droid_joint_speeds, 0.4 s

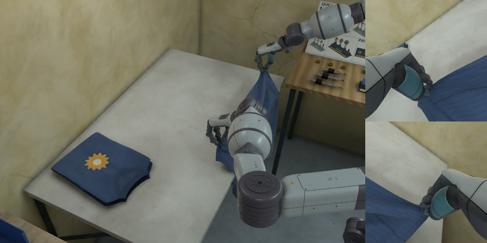R joints -15 111 19 96 82 -25 31, 745 -574 914, 4 0 -100, 100 -1 4, 0, tips 20 49 153, 30 58 154, 6 63 153. L joints 115 36 -97 110 45 -74 82, 755 26 914, 4 0 -100, -100 1 -4, 0, tips 22 -42 154, 31 -62 155, 6 -60 153. Torso joints 421. Base. Camera 399 1086 1989, 33 -67 -66, -90 -44 -1

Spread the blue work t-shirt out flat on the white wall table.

[-0.41, 0.26, 0.19, -0.34, 0.44, 0.13, -0.27, 1.00, 0.000, 0.000, 0.000, 0.000, 0.000, 0.000, 0.000, 0.000, 0.000, -0.08, -0.10, 0.03, -0.34, 0.06, 0.16, -0.18, 1.00, 0.000, 0.000, 0.000, 0.000, 0.000, 0.000, 0.000, 0.000, 0.000, 0.000, 0.000, 0.000, 0.000]
